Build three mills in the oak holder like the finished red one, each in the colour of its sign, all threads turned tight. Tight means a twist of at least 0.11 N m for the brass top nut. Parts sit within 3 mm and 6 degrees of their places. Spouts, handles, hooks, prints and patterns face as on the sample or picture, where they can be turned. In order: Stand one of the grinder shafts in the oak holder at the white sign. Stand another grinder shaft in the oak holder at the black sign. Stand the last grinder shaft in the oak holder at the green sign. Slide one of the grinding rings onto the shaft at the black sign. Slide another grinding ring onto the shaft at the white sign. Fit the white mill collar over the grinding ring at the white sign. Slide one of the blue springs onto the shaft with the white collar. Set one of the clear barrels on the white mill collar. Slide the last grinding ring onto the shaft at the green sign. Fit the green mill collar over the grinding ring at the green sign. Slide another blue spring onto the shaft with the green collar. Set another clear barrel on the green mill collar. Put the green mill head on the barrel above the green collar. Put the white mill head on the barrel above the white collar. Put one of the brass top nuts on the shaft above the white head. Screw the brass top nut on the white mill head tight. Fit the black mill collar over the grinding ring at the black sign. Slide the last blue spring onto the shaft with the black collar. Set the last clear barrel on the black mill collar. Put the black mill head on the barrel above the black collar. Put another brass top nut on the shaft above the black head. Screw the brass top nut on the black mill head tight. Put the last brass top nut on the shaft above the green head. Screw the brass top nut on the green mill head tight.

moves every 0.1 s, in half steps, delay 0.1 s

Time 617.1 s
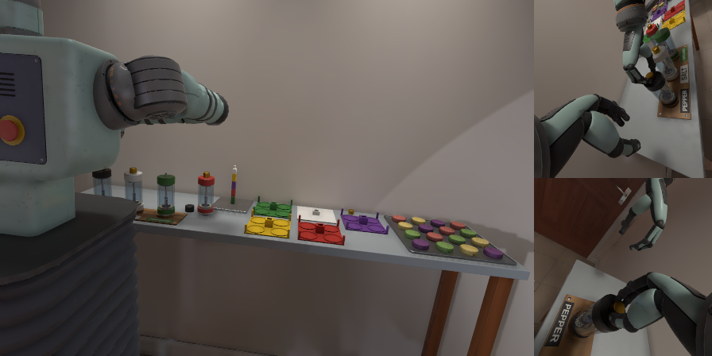C514 R369559491500600500417500556014t513525604i520552605m505552605e463506473 L333548493500600500428500431032t513483604i520438605m506438605e263474437

R502496498500536500500
R502496498502544500500
R502496498502544500500
R502496498500544500500
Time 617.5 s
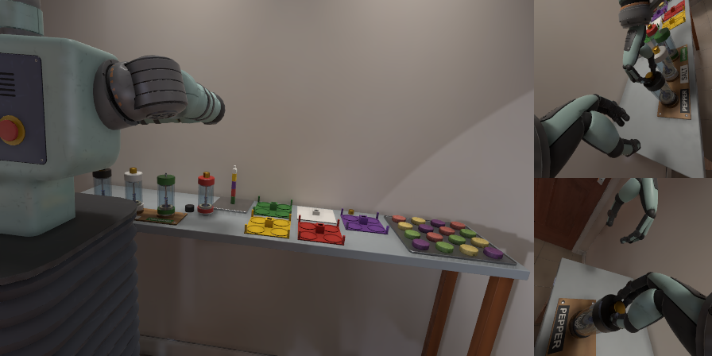C514 R370559491500600500435500576013t510525604i521551605m505552605e460506473 L333548493500600500428500431032t513483604i520438605m506438605e263474437

R502496498500542500500
R502496498500526500500t507518494
Rt508518494i497490497
Rt508516495i497491497m500494497
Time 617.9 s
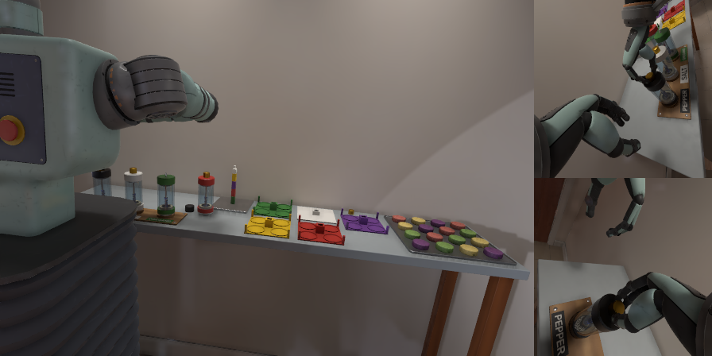C514 R369559492500600500455500589012t509526604i521552605m505550605e455505474 L333548493500600500428500431032t513483604i520438605m506438605e263474437

Rt508518494i497490496m500493497
Ri498489496
Rt508518494
hold
R501496496
hold
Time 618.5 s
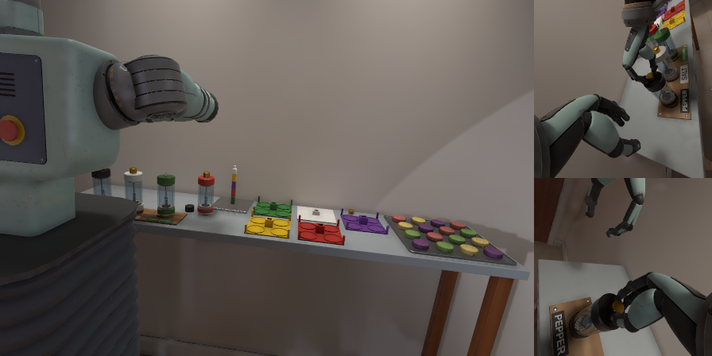C514 R370559491500600500454500589012t511526604i521552605m505549604e455505474 L333548493500600500428500431032t513483604i520438605m506438605e263474437

hold
Rt506514496i498491497m500496499
Rt502505499i499497499m500499499
Rt500499500i500501500m500501500
Rt500499500i500501500m500502500
Rt500498500i500502500m500502500
Rt500498500i500502500m500503500
Rt501495500i500505500m500506500
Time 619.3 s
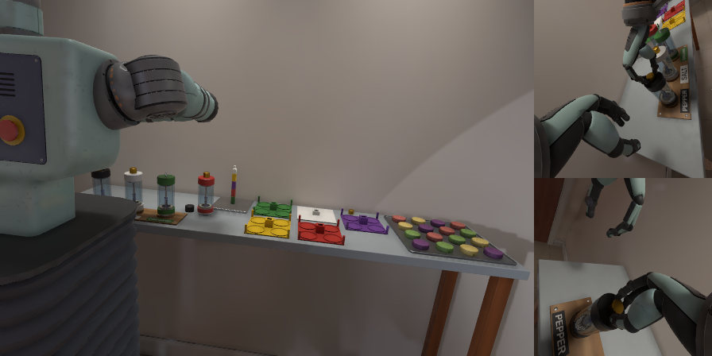C514 R370559491500600500455500589017t510524604i521555606m505551604e455505474 L333548493500600500428500431032t513483604i520438605m506438605e263474437

Ri499504500m500507501
Rt502496500
Rt501499500
Rt501500500m501501500
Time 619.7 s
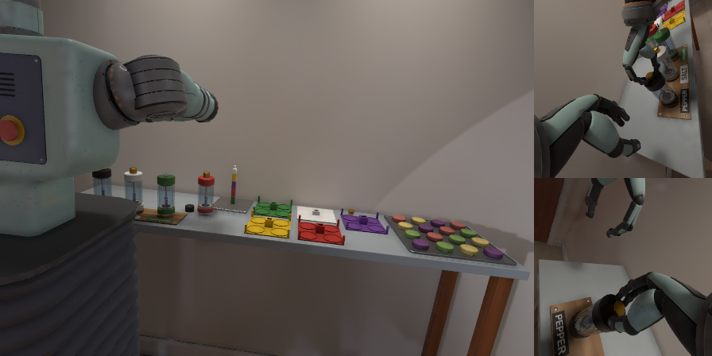C514 R369559491500600500455500589026t511519604i520559606m505558605e455505474 L333548493500600500428500431032t513483604i520438605m506438605e263474437

Rm501501500
R502496498500496500500
R502496498500472500500
R502496498500448500500
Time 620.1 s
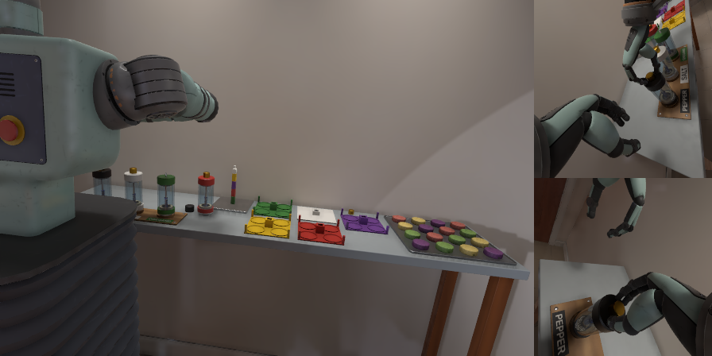C514 R369559491500600500451500587027t512519604i520559606m506559605e455505474 L333548493500600500428500431032t513483604i520438605m506438605e263474437

R502496498500436500500
R502496498500438502500
R502496500500462502500
R502496498
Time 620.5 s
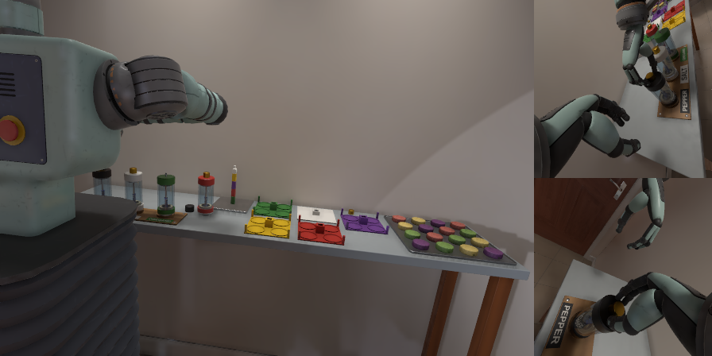C514 R369559491500600500419500558027t512519604i520559606m506559605e462506473 L334548493500600500428500431032t513483604i520438605m506438605e263474437

R501496496500498500500
hold
R502498498t500502500i500496500m500497500
Rt500504500i500494500m500495500
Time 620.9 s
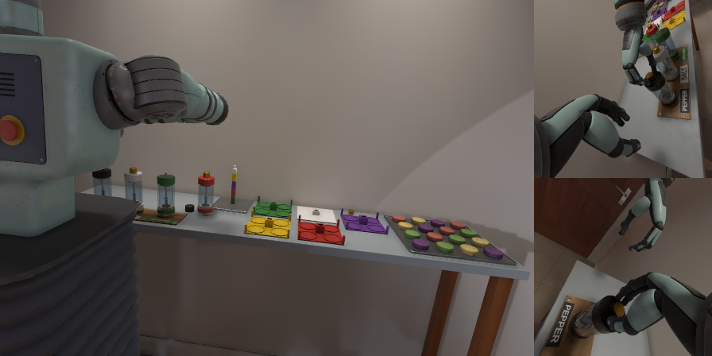C514 R369558491500600500417500556026t512520604i520559606m506559605e463506473 L333548493500600500428500431032t513483604i520438605m506438605e263474437

R504500497i500494500m500495500
R504500497t500504501i500494500m500495500
Rt500504501i500494500m500495500
R502498498t500501500i500498500m500495500
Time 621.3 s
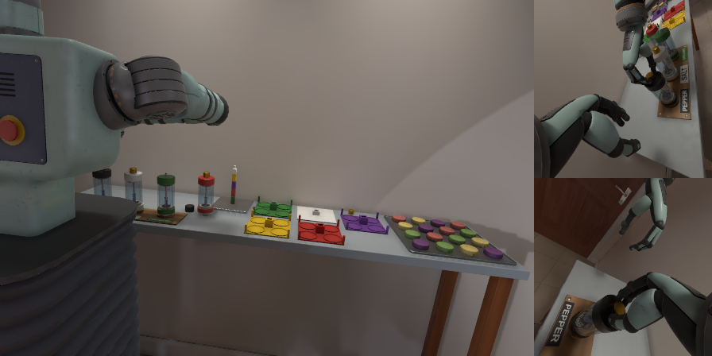C514 R370559491500600500417500556018t512523605i520553606m506554605e463506472 L333548493500600500428500431032t513483604i520438605m506438605e263474437

Rt501505499i499497499m500498499
Rt501513496i499494498m499496498
Rt502520493i498491496m499493496
Rt502520493i498490496m499492496
R502498498502502500500t502520493i498488496m500490496
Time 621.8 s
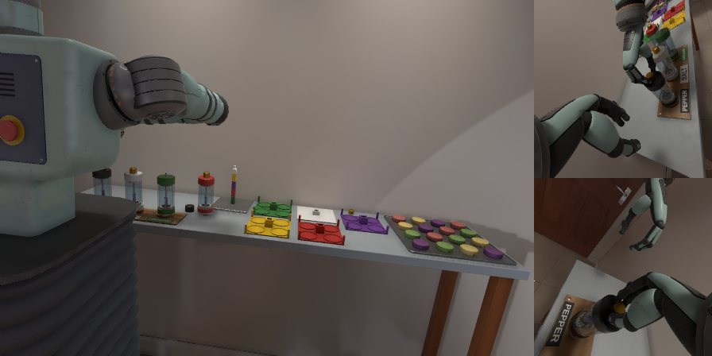C514 R369559491500600500417500556014t512525604i520551606m505552605e463506472 L333548493500600500428500431032t513483604i520438605m506438605e263474437

R502496498502518500500
R502496498500536500500
R502498498500544500500
R502498498500544500500
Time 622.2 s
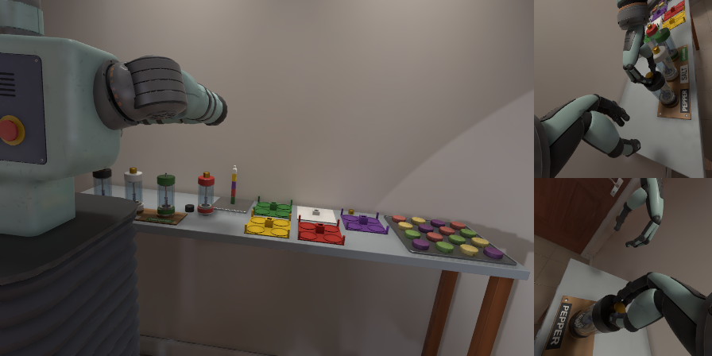C514 R370559491500600500426500567013t511525604i521550606m506552605e461506473 L333548493500600500428500431032t513483604i520438605m506438605e263474437

R502496498500544500500
R502496498500542500500t507520493m499489495
R502498498502526500500
Rt510520493i498491497
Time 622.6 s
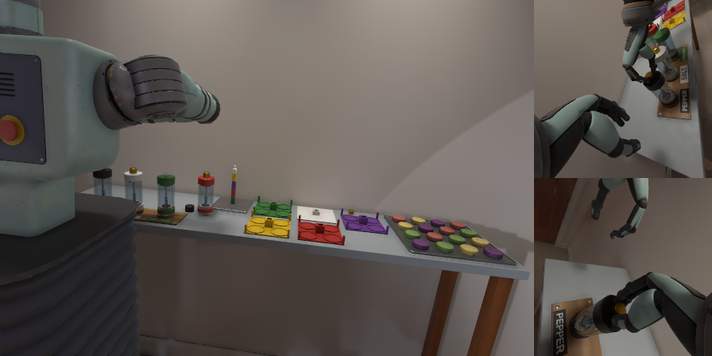C514 R369559491500600500452500587013t507525604i521549605m506553606e456505474 L333548493500600500428500431032t513483604i520438605m506438605e263474437

hold
R504496497
R504496497500502500500t511520493m499488495
R502498498500514500500e490488503
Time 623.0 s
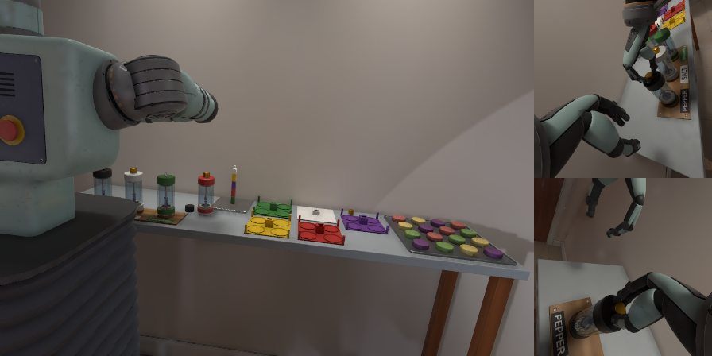C514 R369559491500600501454499589013t508526604i521549605m506553606e455505474 L333548493500600500428500431032t513483604i520438605m506438605e263474437

R502498498500524500500
R502496498498528500500
R502496498500526500500t511520493i497490496
R502498498500516500500
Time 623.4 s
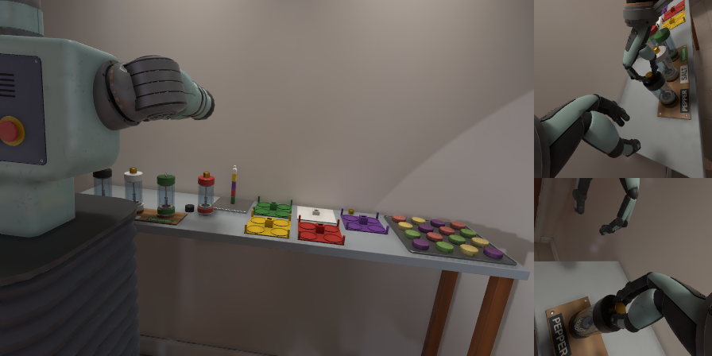C514 R370559491500600500468500595013t509525604i521549606m506553606e452503474 L333548493500600500428500431032t513483604i520438605m506438605e263474437

Rt509516495i497493497m499490496
Rt498505499i500499500m500497499
Rt492490502i502509502m500506502
Rt492488502i502510502m501509502
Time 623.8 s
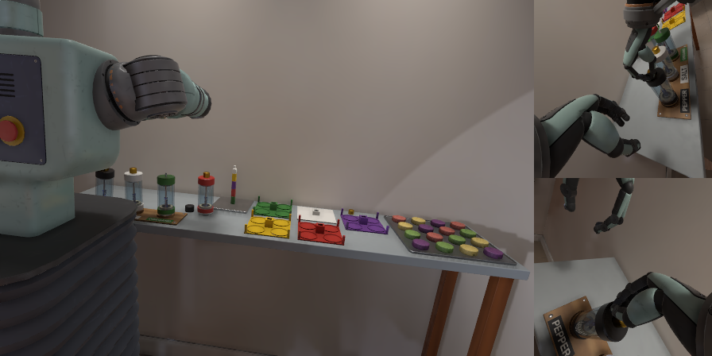C514 R369559491500600500474500597000t517535602i519544603m506546603e450502475 L333548493500600500428500431032t513483604i520438605m506438605e263474437

Rt494489501i502510501m500508501
Rt496493500i501507501m500506500
Rt500493500i500509500m500507500
Rt502493501i500512501m500509500
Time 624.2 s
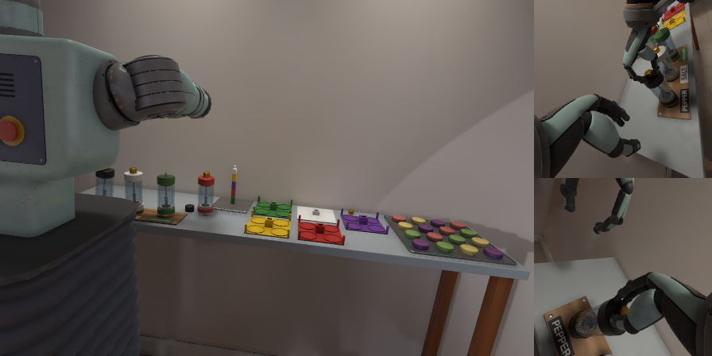C514 R369559491500600500474500597021t510522604i522554605m506557605e450502475 L333548493500600500428500431032t513483604i520438605m506438605e263474437

Ri500512500m499508500
Ri499505500m499503500
Rt501499500i499500500m499499500
Rt501500500m500498500
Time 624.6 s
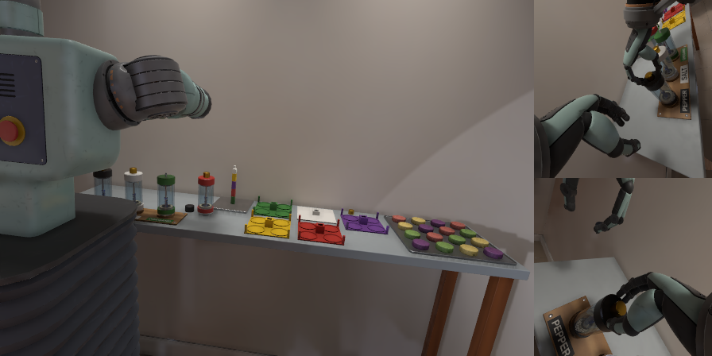C514 R370559491500600500474500597036t512516605i521565605m505565606e450503475 L333548493500600500428500431032t513483604i520438605m506438605e263474437

Ri499498500
hold
hold
R502496498
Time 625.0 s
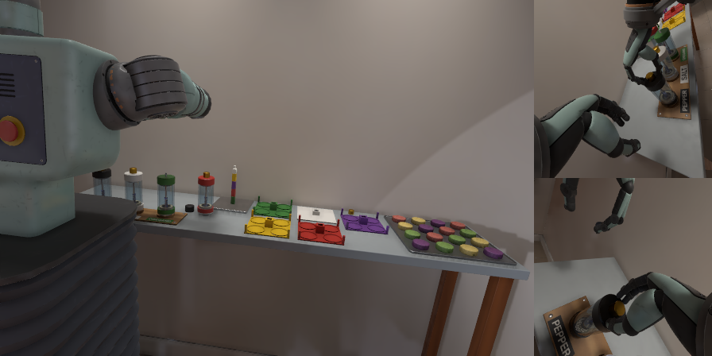C514 R369559491500600500474500597035t512516605i520563605m505563605e450502475 L333548493500600500428500431032t513483604i520438605m506438605e263474437

R502494498
hold
hold
hold
R502498498500460500500t500501500m500499500
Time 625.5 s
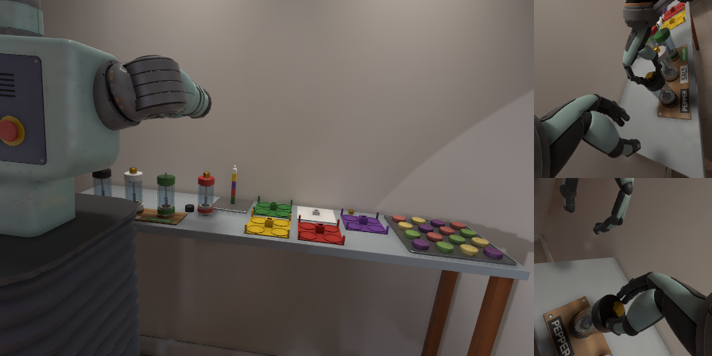C514 R369559491500600500474500597034t512516605i520563605m505563605e450502475 L333548493500600500428500431032t513483604i520438605m506438605e263474437

R501498496500420500500t501506499i500497500m500497499
R506498497500406500500t500503500i500498500m500497500
R506496497500412502500t500504500
R502494498500446502500t501510498i500495499m500495499
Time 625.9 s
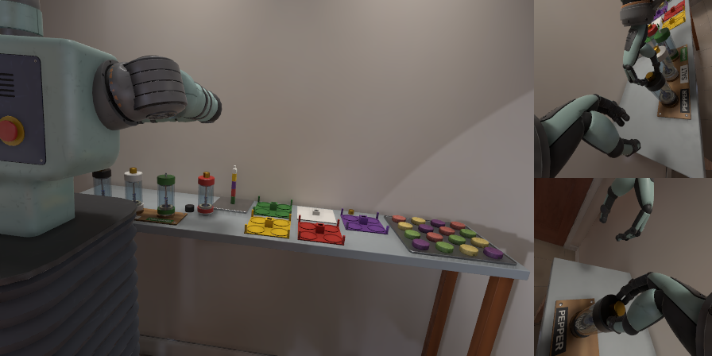C514 R370559491501600500433501575029t513519604i520561605m505561605e459505473 L333548493500600500428500431032t513483604i520438605m506438605e263474437

R498496498500480502500t500502500i500499500m500499500
Rt500498500i500499500
hold
hold
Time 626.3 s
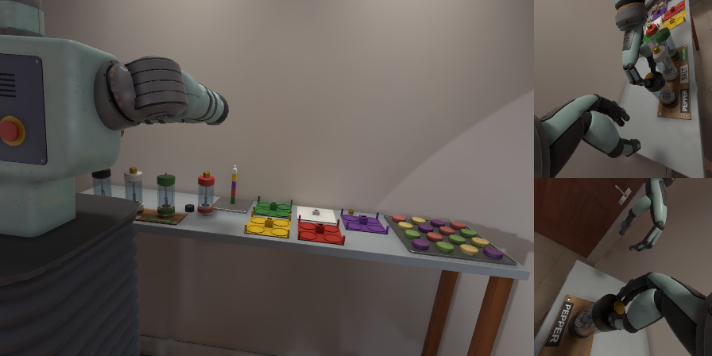C514 R369559491500600500417500556023t513523604i520559605m505559605e463506473 L333548493500600500428500431032t513483604i520438605m506438605e263474437

hold
R504498499t500501500i500499500m500498500
Rt500504500i500496500m500495500
hold
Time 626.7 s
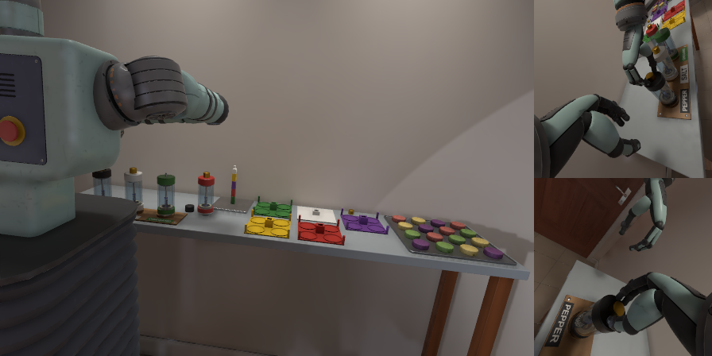C514 R370559491500600500417500556026t513520604i520559605m505558605e463506473 L334548493500600500428500431032t513483604i520438605m506438605e263474437

Rt500504500i500496500m500495500
Rt500504500i500496500m500495500
Rt500501500i500496500m500495500
R502498498t500499500i500495500m500500499
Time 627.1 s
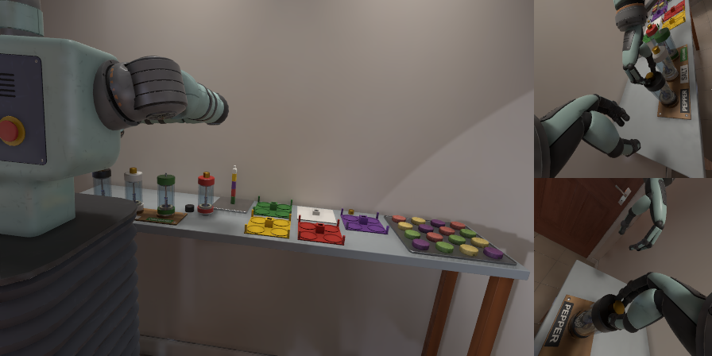C514 R369559491500600500417500556018t513523604i520555605m505554605e463506473 L333548493500600500428500431032t513483604i520438605m506438605e263474437

Rt500505499i500499500m500498499
Rt501514496i499497498m500495497
R502498498500504500500t502519494i499495497m500492497
R502498498500518500500t502514496i499495498m500494498
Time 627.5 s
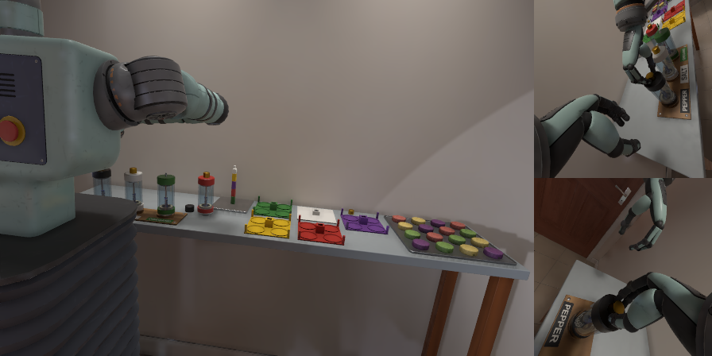C514 R369559492500600500418500557015t512525604i520553605m505552605e463506473 L333548493500600500428500431032t513483604i520438605m506438605e263474437

R501496496500534500500i499493498m499493498
R501496496500542500500t502513496
R500496498500544500500t503514496i499492498
R502496498500546500500t504515495m500492497
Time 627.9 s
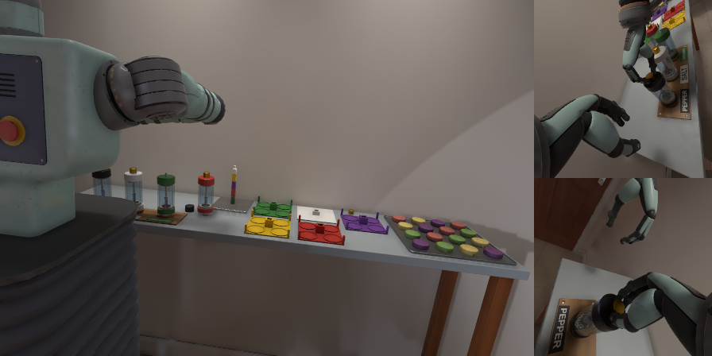C514 R369559491500600500435500576014t511526604i520553605m505552605e460506473 L333548493500600500428500431032t513483604i520438605m506438605e263474437

R502496498500542500500t504512496i499494498m500493497
R502496498502526500500t505514495i498493498m500492496
Rt506516495m500491496
Rt506518494i498491497
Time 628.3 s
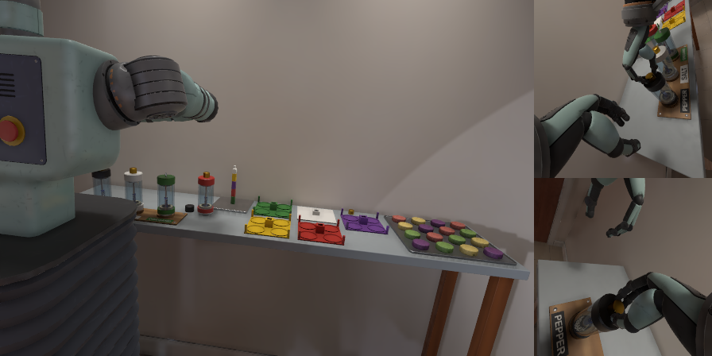C514 R369559491500600500455500589013t511526604i521553605m505549604e455505474 L333548493500600500428500431032t513483604i520438605m506438605e263474437

Rt505515496m500496499
R502498498500502500500
R502498498500512500500t504515495m500496498
R502498498498524500500i497489497
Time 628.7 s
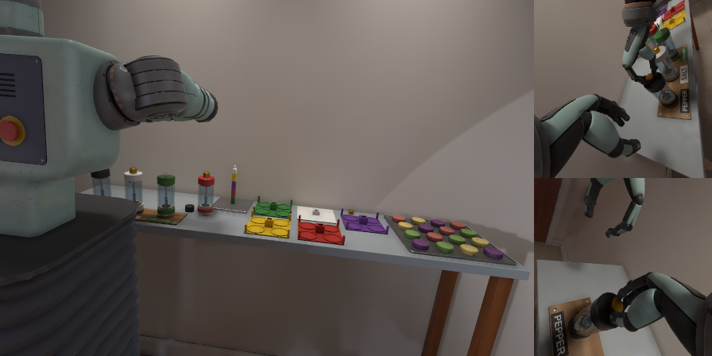C514 R369559492500600500457500590012t512527604i521554605m505549604e455505474 L334548493500600500428500431032t513483604i520438605m506438605e263474437

R500498498500528500500
R500496498500524500500
R502496498500514500500t505516494i498488496m499495498
Rt503511497i499490497m500499500
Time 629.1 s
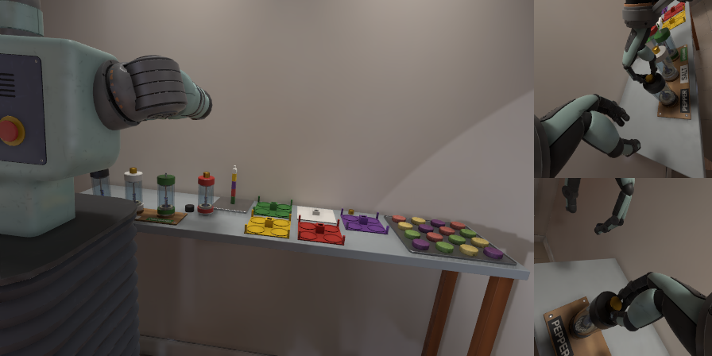C514 R369559492500600500473500596009t513529603i520555606m505546603e450503474 L333548493500600500428500431032t513483604i520438605m506438605e263474437

Rt501503499i500496499m500501501
Rt499498500i500501500m501503501
Rt499498500m500504501
Rt500497500i500502500m500504500
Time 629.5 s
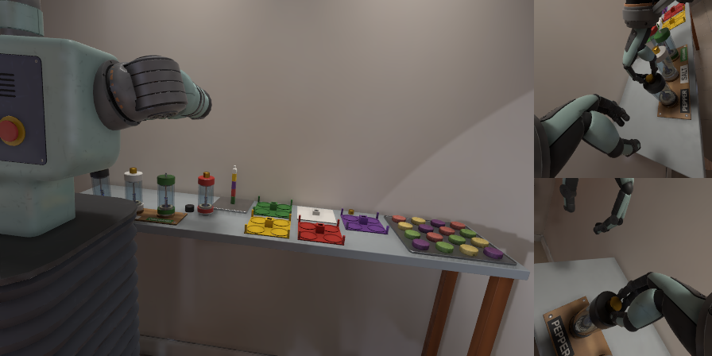C514 R369559491500600500474500597012t512527603i520556606m506547603e450503474 L333548493500600500428500431032t513483604i520438605m506438605e263474437

Rt500497500i500502500m500504500
Rt500494500i500505499m500508500
Ri500503499m500508501
Rt501496501i500501500m500507502
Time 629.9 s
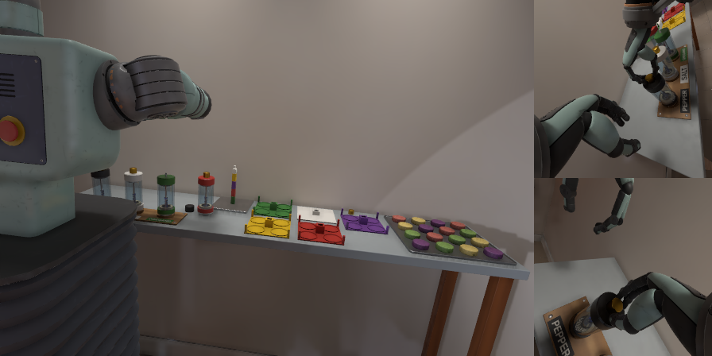C514 R369559491500600500474500597023t512522604i520560605m505555604e450503474 L333548493500600500428500431032t513483604i520438605m506438605e263474437

hold
Ri500499500m500502501
hold
R502498498500494500500
R502498498500462500500
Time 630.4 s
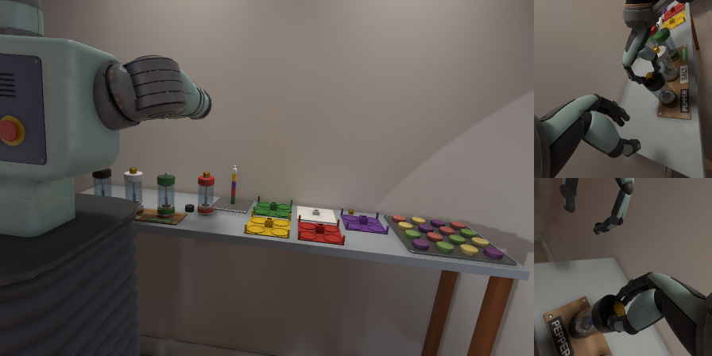C514 R369559491500600500474500597026t513520604i520559605m505559605e450503474 L333548493500600500428500431032t513483604i520438605m506438605e263474437

R501496496500426500500
R504494497500408500500
R504494497500412502500
R502494500501446504500
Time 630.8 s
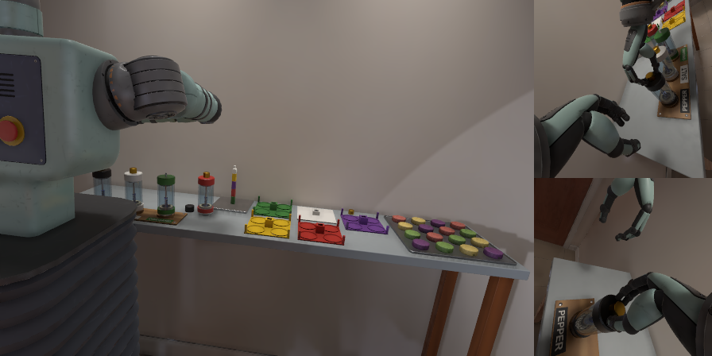C514 R370559491501600500427501569026t513520605i520559605m505559605e462506473 L334548493500600500428500431032t513483604i520438605m506438605e263474437

R500496500500480502500e508496499
hold
hold
R501498496t500503500i500498500m500497500
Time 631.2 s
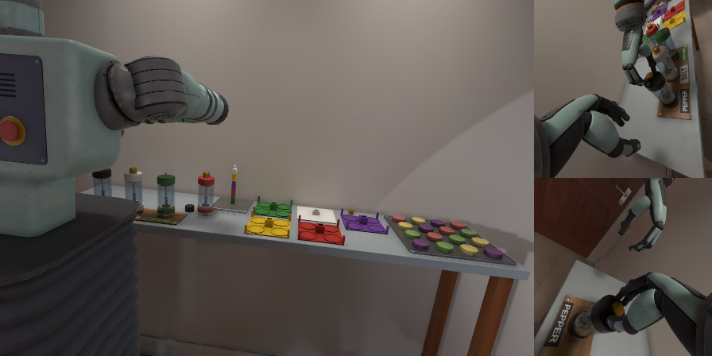C514 R369559492500600500417500556026t513520605i520559605m505559605e462506473 L333548493500600500428500431032t513483604i520438605m506438605e263474437

Rt500505500i500495500m500495500
Rt500505500m500495500
R502498498t500505500i500495500m500495500
Rt500499500i500495500m500495500
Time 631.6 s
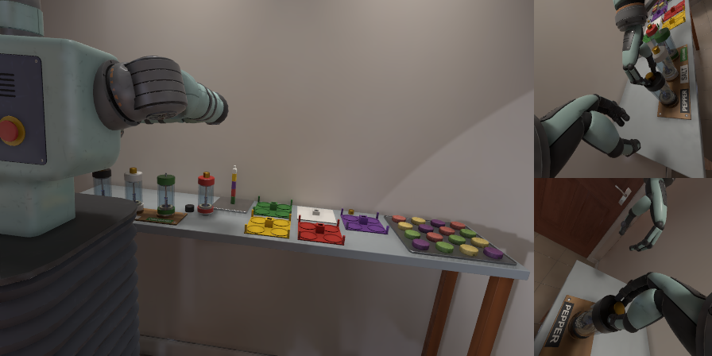C514 R369559491500600500417500556019t513523605i520555605m505555605e462506473 L334548493500600500428500431032t513483604i520438605m506438605e263474437

Rt500499500i500495500m500500499
Ri500495500
Rt500508498i499499499m500497499
Rt501515496i499497498m500493498
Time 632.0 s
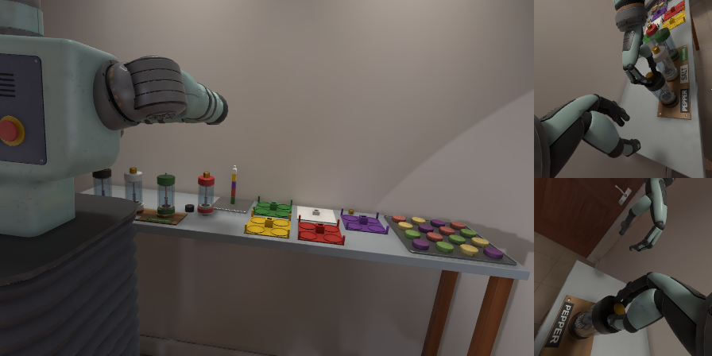C514 R369559491500600500417500556018t513522605i520551606m506554605e462506473 L333548493500600500428500431032t513483604i520438605m506438605e263474437

R502498498500504500500
R502498498500518500500t501514496i499495498m499493497
R502498498500534500500t501514496m499492497
R502496498500544500500
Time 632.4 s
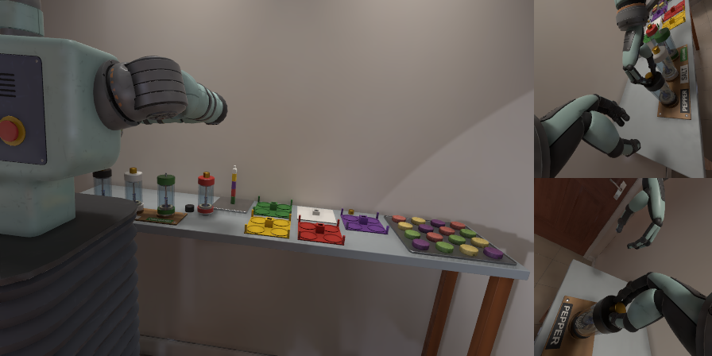C514 R369559491500600500423500564014t512525604i520551605m505553605e462506473 L333548493500600500428500431032t513483604i520438605m506438605e263474437

R502496498500546500500
R502498498500544500500t504515496m500491497
R501498496500540500500t505516495i499495499m500490496
R502496498502526500500t506517495
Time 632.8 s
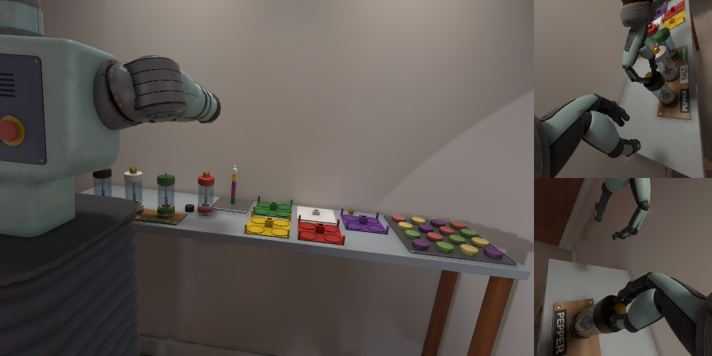C514 R369559491500600499448500586014t510525604i520551604m506553605e457505474 L333548493500600500428500431032t513483604i520438605m506438605e263474437

Rt506519494i499493498m499489495
R502496498500502500500m498488495
Rt507519493
R502496498500502500500
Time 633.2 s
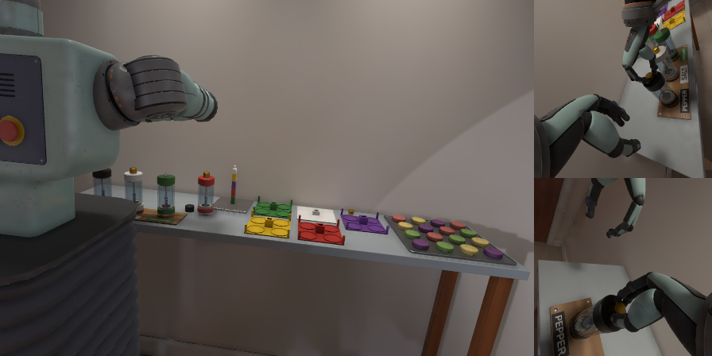C514 R369559491500600500455500589013t510526604i521551605m505553605e454504474 L333548493500600500428500431032t513483604i520438605m506438605e263474437

R502498498500512500500
R502496498500522500500
R502496498500526500500t508518494i498492497
R502496498500524500500
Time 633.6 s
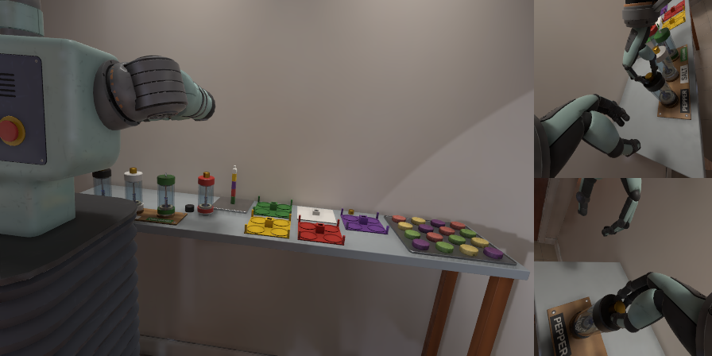C514 R369559491500600500465500594013t510526604i521551605m504552605e453504474 L333548493500600500428500431032t513483604i520438605m506438605e263474437

R502496498500522500500
R502496498500518500500
R502496498500510500500
R502496498500504500500t504514496i498494498m501492496
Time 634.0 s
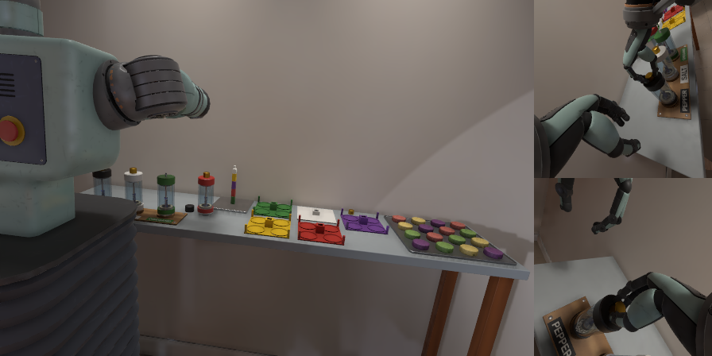C514 R369559491500600500478500598013t513526604i521550605m504552605e449503475 L333548493500600500428500431032t513483604i520438605m506438605e263474437

Rt500505499i499498500m500497499
Rt498500500i500501500m500501500
Rt498499500i500502500
R501498496t498499500i500502500m500502500
Rt499498500i500503500m500502500
Rt499495500i500506500m500506500
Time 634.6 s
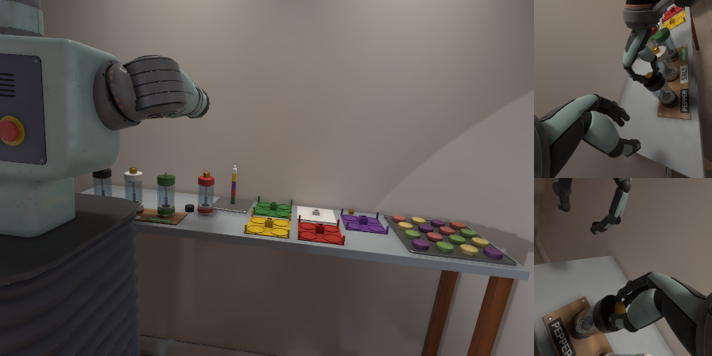C514 R369559491500600500479500598017t512523605i521553605m504554606e448502475 L333548493500600500428500431032t513483604i520438605m506438605e263474437

Rt500491499i500509500m501508500
Rt501494500i499508500
hold
hold
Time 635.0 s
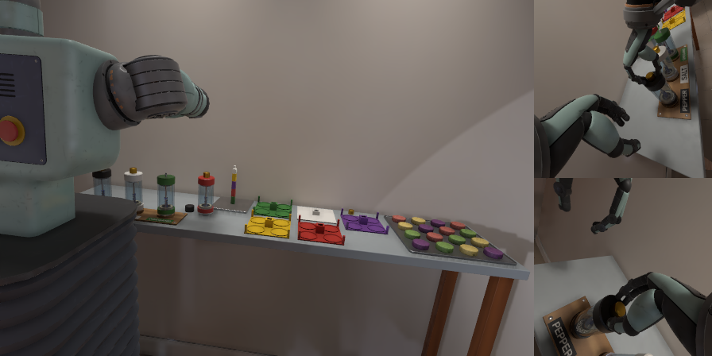C514 R369559491500600500479500598033t512516604i521562605m505562606e448502475 L333548493500600500428500431032t513483604i520438605m506438605e263474437

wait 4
R502496498
R502494498
hold
hold
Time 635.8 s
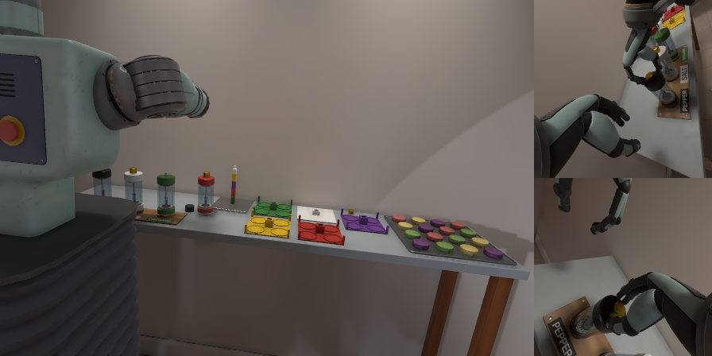C514 R369559491500600500479500598034t512516605i520563605m505562606e448502475 L333548493500600500428500431032t513483604i520438605m506438605e263474437

hold
R504484497
R506470497
R524470499
R548474500
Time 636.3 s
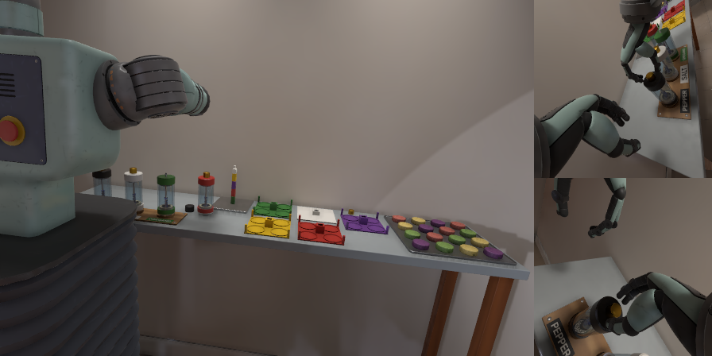C514 R370555491500600500479500598034t512516605i520563605m505562606e451499475 L333548493500600500428500431032t513483604i520438605m506438605e263474437

R576478496
R598482491
R607486488
R609488486
